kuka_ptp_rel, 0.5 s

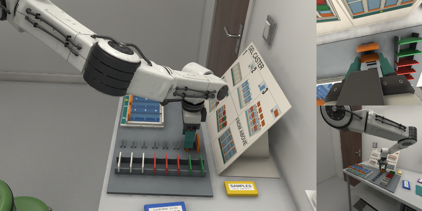R joints 46 81 -113 84 -97 67 -139, 814 -22 47, 0 0 -100, 0 -100 0, 55. Torso joints 557. Base. Camera 686 -802 707, 3 82 -57, 100 0 5

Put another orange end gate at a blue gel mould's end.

PTP_REL {A1 0.73, A2 2.31, A3 1.18, A4 2.30, A5 1.49, A6 1.48, A7 0.64}
GRIP(49.0)
